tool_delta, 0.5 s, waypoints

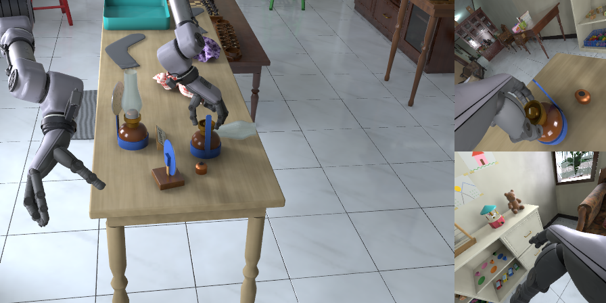R -249 622 778, 61 62 -50, -72 17 -67, 96, tips 15 -12 123, 26 105 124, 5 106 125, -16 106 122, -40 102 103. L -17 791 1381, 0 100 -1, -99 0 12, 49, tips 15 -14 124, 23 -78 125, 5 -78 125, -12 -43 55, -27 -39 51. Base. Camera 889, 3 54 84, 100 -6 0

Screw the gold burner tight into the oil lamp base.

R500501501 L500500500501500374506t500502500i500497500m500496500r500501507l500500507 B500500500
